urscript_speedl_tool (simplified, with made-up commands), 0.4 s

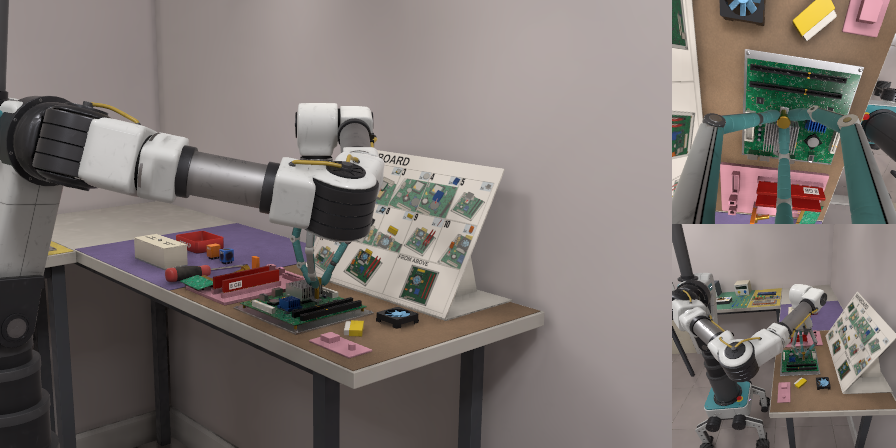R -35 450 1585, 0 100 0, -95 0 -31, 12, tips 0 -13 199, 11 6 199, -11 7 199. Base. Camera 510, 0 21 98, 100 0 0

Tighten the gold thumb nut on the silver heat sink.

speedl(in_tool([-0.001, -0.002, 0.000, 0.00, 0.00, 2.03]), a=5)
rq_move(243)
set_thumb([0.000, 0.000, 0.000])
set_index([-0.003, -0.001, -0.001])
set_middle([0.001, -0.001, -0.003])
set_base([0.000, 0.000, 0.000])
